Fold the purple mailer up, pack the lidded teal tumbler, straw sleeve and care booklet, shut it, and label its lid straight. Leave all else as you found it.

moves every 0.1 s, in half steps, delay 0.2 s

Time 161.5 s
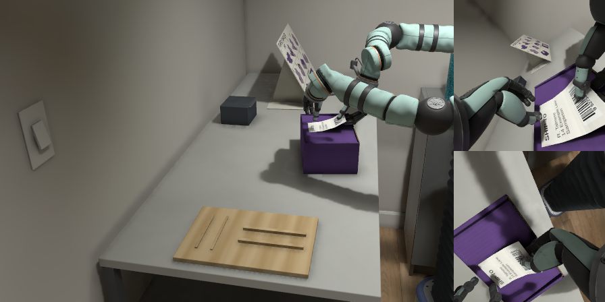C525 R575633588418557495557582497000t513533604i518542605m503542605e627585654 L554630593503597525525524406022t513478604i518443605m504443605e613604514

L504518502
L504512500
L502506500500498500500
hold
L504500498
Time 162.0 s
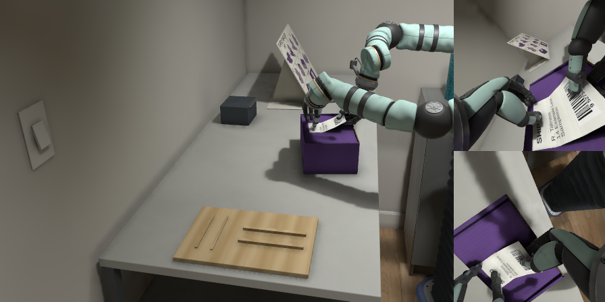C525 R575632588418557495557582497000t513533604i518542605m503542605e627585654 L554636594503597525525524406022t513478604i518443605m504443605e614607516

hold
hold
Rt500507498i500496499m500497499 Lt500503501
Rt500502499i500499499m500499499
Rt500499500i500501500m500501500
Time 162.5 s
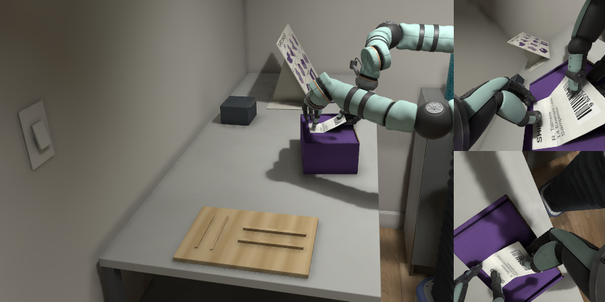C525 R575633588418557495557582497000t513533604i518542605m503542605e627585654 L554636594503597525526524406021t513476604i518443605m504443605e614607516

Rt500499500 Lt500504501
Rt500498500i500502500m500502500
Rt500497500i500503500m500503500
Rt500494500i500509500m500508500 Lt500505500
Rt500493500i500512500m500509500
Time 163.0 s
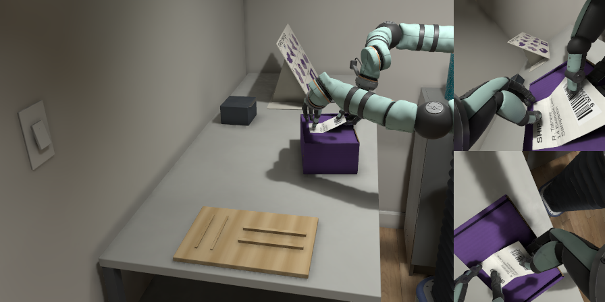C525 R575633588418557495557582497000t513531604i518544605m503544605e627585654 L554636594503597525526524406021t513476604i518443605m504443605e614607516

Rt500496501i500512500 Lt500505501
Ri500509500m500504500 Lt499505501
Rt500499500i500502500 Lt499505501
Ri500498500m501501499
Ri500496500
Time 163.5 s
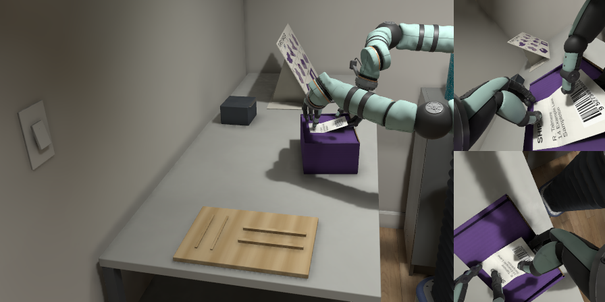C525 R575633588418557495557582497018t512525605i518558605m503554606e627585654 L554636594503597525526524406021t513477604i518443605m504443605e614607516

Lt499506501
hold
hold
Rm500499500
R500498502
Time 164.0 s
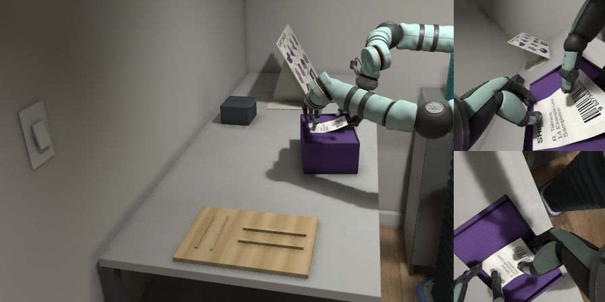C525 R575632588418557495557582497017t512525604i518554605m504555605e627585654 L555636594503597525526524406022t513478604i518443605m504443605e614607516

hold
hold
R502498500
hold
Lt499506501
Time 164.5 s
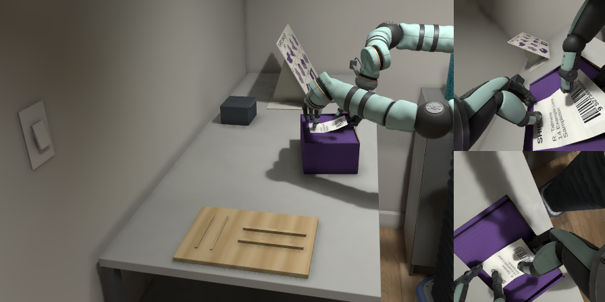C525 R575633589418557495557582497017t512525604i518554605m504554605e627585654 L555636594503597525526524406022t513478604i518443605m504443605e614607516

R504496500
R508492500
R516486497
R524482497
R534476496
R544470496
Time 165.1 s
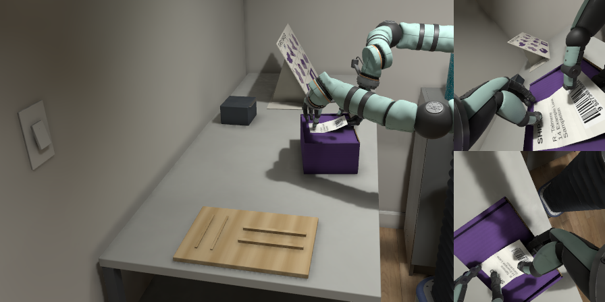C525 R577631588418557495557582497017t512525604i518554605m504554605e627584655 L555636594503597525526524406022t513478605i518443605m504443605e614607516

R552466495
R558462495
R554460495 L504498498
R546462494 L508490498
R532472502 L524486497
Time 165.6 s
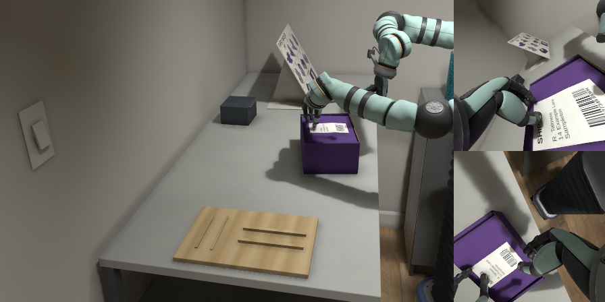C525 R589623587418557494557582497017t512525604i518554605m504554605e629576657 L555636594503597525526524406022t513478605i518443605m504443605e614607516

R517484517 L546486496t501499500
R510488536 L552494495t501496499
R511488552 L538506496t501495499e507508472
R511486560 L520512499e505506488
R509486562 L508510502
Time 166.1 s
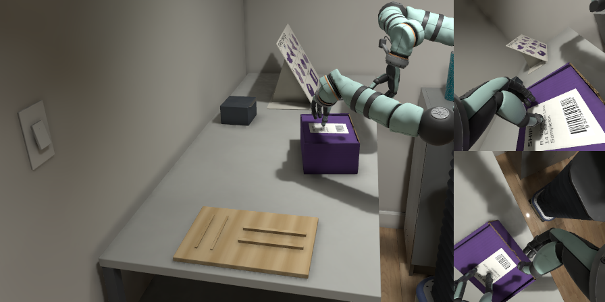C525 R597617591418557495557582497017t512525604i518554605m504554605e632571662 L562634593502597525526524406026t512481605i518443605m504443605e615609508

R509488562 L506502500
R509488560 L508490500
R509488554 L522484497
R508490540 L546484494
R507492524 L552494493
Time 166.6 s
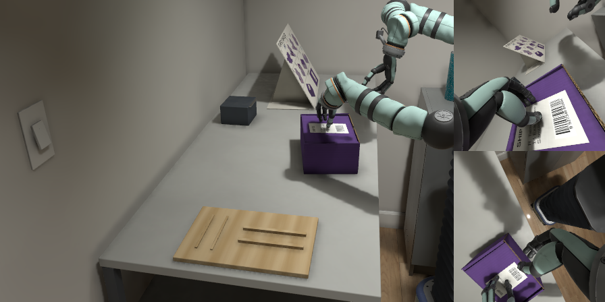C525 R599614608418557494557582497017t512525604i518554605m504554605e641570677 L565636593503597525526524406022t513478604i518443605m504443605e615609506

L538506496
L520512497
L506512498
L502508500
hold
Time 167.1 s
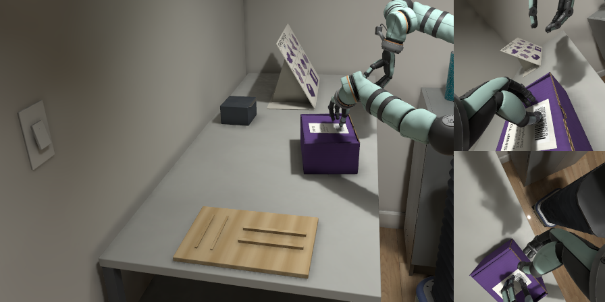C525 R600613614418557494557582497017t512525604i518554605m504554605e645570682 L575636592502597525526524406022t513478604i518443605m504443605e617610499

hold
hold
hold
Rt500493500i500507500m499507500 L502494500t501509501i500494500m500494500
R502496500t500488500i500512500m499513500 L502482496t501516500i500489500m500489500
R502492500t500487500i500513500m500513500 L503460482t500515500
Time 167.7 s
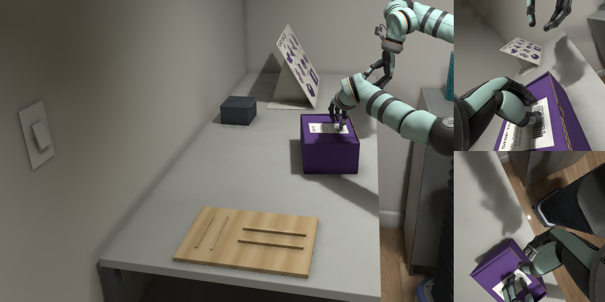C525 R600613614418557495557582497017t512525604i518554605m504554605e645570682 L575637592503597525526524406022t512477604i518443605m504443605e617611499

R502490500 L506440462t500507500
R504490500 L511432439t500501500
R504490498 L512432425t500498500
R502490498 L510434421
R502492500 L508440427
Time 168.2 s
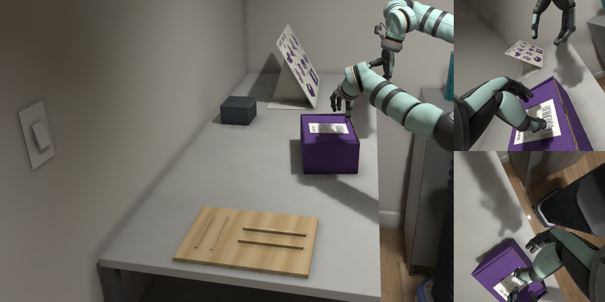C525 R600612614418557495557582497044t512511604i518568605m504568605e645569682 L575626584502597525526524406046t513491605i518432605m504432605e618605492

R502494500 L507454446
L504470468
R502496502 L503484486
L502492496
hold
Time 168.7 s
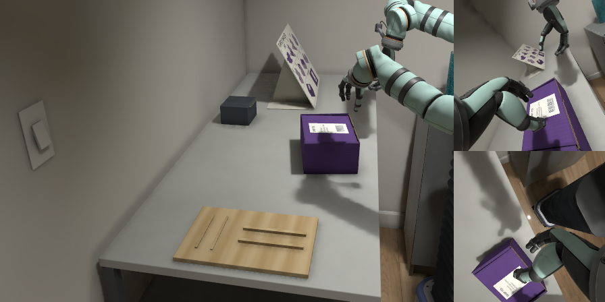C525 R600611614418557495557582497045t512511604i518568605m504568605e645569682 L577612567502597526526524406045t513490604i518432605m504432605e623598480

hold
hold
hold
hold
hold
